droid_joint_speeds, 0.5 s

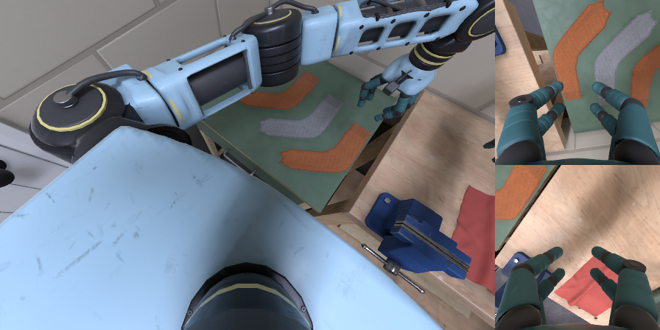R joints 107 31 -127 43 120 -83 52, 617 -361 387, 0 1 -100, 69 -73 -1, 40, tips 19 -28 131, 19 28 131, -19 28 131, -19 -28 131. L joints 85 -7 -70 48 72 -101 -51, 545 -57 387, 0 1 -100, 24 97 1, 40, tips 19 28 131, 19 -28 131, -19 -28 131, -19 28 131. Torso joints 746. Base. Head 38 70. Camera 96 21 761, 27 22 -94, 62 -79 -1

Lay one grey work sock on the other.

[0.01, 0.05, 0.00, 0.03, 0.00, 0.01, -0.02, 0.64, 0.000, 0.000, 0.000, 0.000, 0.000, 0.000, 0.000, 0.000, 0.000, 0.000, 0.000, 0.000, 0.02, -0.06, -0.01, -0.04, -0.01, 0.00, 0.02, 0.64, 0.000, 0.000, 0.000, 0.000, 0.000, 0.000, 0.000, 0.000, 0.000, 0.000, 0.000, 0.000, 0.000, 0.016, 0.158, 0.428, 0.00, 0.00]
